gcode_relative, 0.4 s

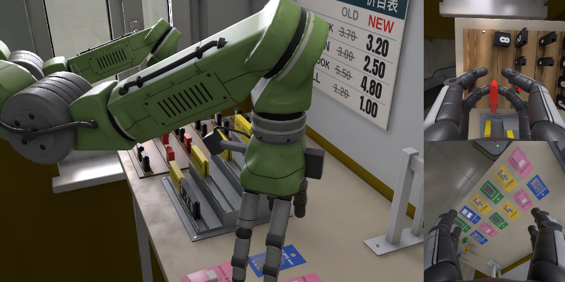R 337 -491 1051, 0 0 -100, 83 56 0, 126, tips 18 -74 147, 18 74 147, -18 74 147, -18 -74 147. L 495 133 924, 7 28 -96, 97 -22 0, 23, tips 19 19 147, 18 -20 147, -18 -13 145, -18 12 145. Base. Camera 30 -833 1429, 48 75 -46, 84 -55 -2

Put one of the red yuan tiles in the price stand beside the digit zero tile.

T2 G91 G1 X-20.7 Y-73.1 Z30.4
